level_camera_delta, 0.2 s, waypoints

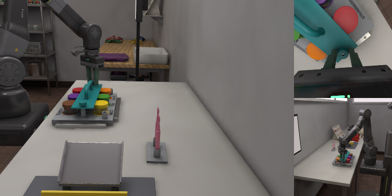R -241 321 1119, 0 100 0, -81 0 59, 33. Base. Camera 1268, 1 33 94, 100 -4 0

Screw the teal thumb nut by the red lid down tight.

R502500501500443500500 B500500500
